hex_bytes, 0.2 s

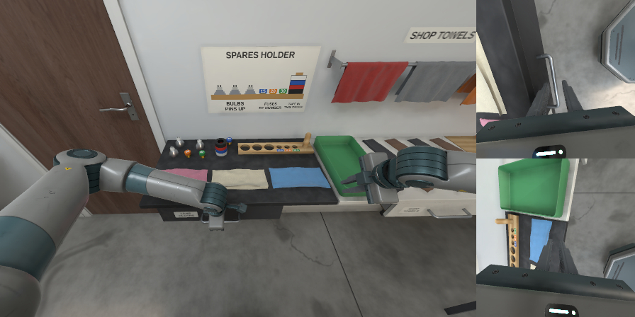R 365 483 391, 0 87 50, 0 50 -87, 18. L -72 683 378, 0 97 26, 1 26 -97, 34. Base. Head 0 42. Camera 1434, 0 67 74, 100 0 0

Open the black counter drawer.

7FF800805800800800DB88017F9859800800800BB8800800800800800
